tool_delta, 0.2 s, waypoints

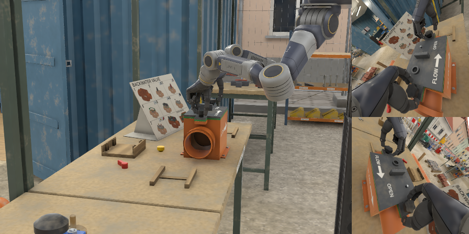R 167 339 1921, 0 100 1, -89 1 -46, 47, tips 15 16 124, 24 77 125, 6 78 125, -10 40 66, -22 40 58. L 99 341 1675, 0 100 0, 50 -1 -87, 46, tips 15 -16 124, 23 -77 126, 7 -77 125, -10 -40 65, -21 -39 59. Base. Camera 544, 0 21 98, 100 0 0

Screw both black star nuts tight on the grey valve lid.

R499500500499501451499t500500500i500500500m500500500r500500500l501499501 L500500500500500452499t500500500i500500500m500501500r500500501l500500500 B500500500
